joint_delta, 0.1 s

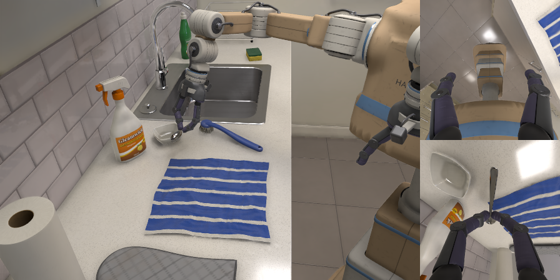R joints 112 101 -100 102 -80 -7 -8, 306 -616 103, 36 -9 -93, -11 98 -14, 1, tips 0 -8 146, 0 9 147. L joints 142 -10 -108 97 -54 47 -66, 283 -11 236, 0 0 -100, 0 -100 0, 126, tips 0 75 146, 0 -74 147. Torso joints 563. Camera 855 124 669, -55 -62 -56, -72 69 -6

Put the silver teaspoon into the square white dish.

R411499579382510533336499t500505498i500493497
